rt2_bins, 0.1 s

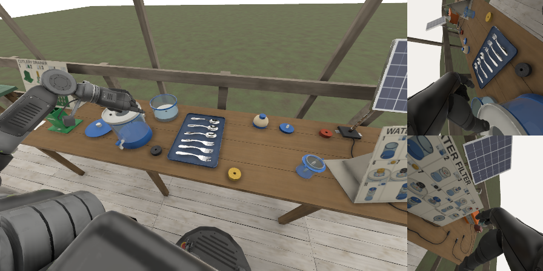R 498 -618 321, 7 -64 -76, 99 10 0, 96, tips 15 -12 123, 21 106 124, 4 106 125, -13 107 122, -28 104 102. L 387 508 223, 51 26 -82, -38 92 6, 55, tips 15 1 125, 15 -95 126, 6 -43 74, -10 -41 65, -21 -39 58. Base. Head 24 45. Camera 94 33 576, 60 29 -75, 40 -91 -2

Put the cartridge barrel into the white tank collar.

0 128 128 128 128 128 128 0 128 128 128 128 128 128 128 128 128 128 128 128 128 128 128 130 110 127 127 126 123 107 128 128 128 128 128 128 128 128 128 128 128 128 128 128 128 128 128 128 128 128
